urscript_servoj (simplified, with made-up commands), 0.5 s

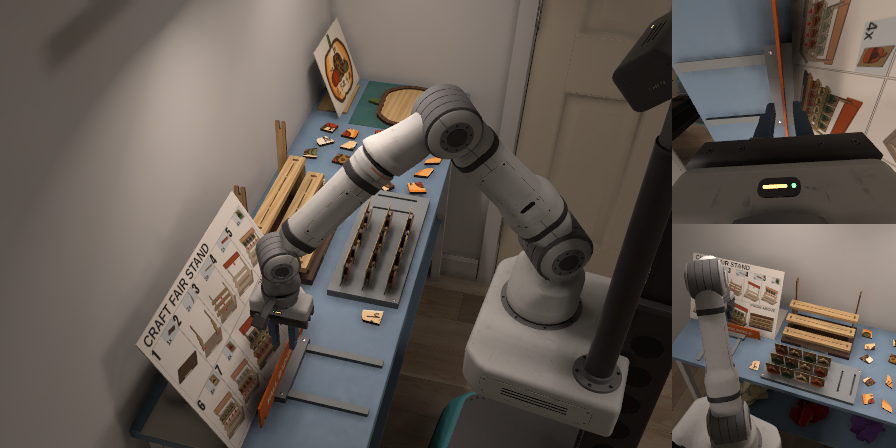R joints -37 33 102 -1 45 -60, 493 319 868, 1 -1 -100, 99 13 1, 25. Torso joints 440. Camera 1 1181 2010, 31 -69 -65, -92 -40 -1
servoj([-0.6396, 0.5738, 1.7805, -0.0178, 0.7876, -1.0487])
rq_move(198)
set_torso([0.440])

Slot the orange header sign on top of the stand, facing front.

servoj([-0.6393, 0.5835, 1.7848, -0.0159, 0.7720, -1.0502])
